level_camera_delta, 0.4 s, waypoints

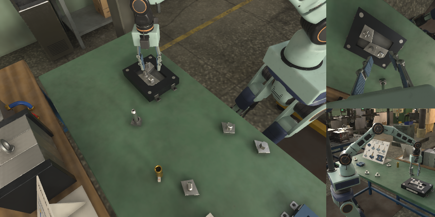R -90 604 653, 0 100 0, 100 0 -10, 58. Base. Camera 736, -5 82 57, 100 6 0

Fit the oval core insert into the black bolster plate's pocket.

R540500352500495499501 B500500500
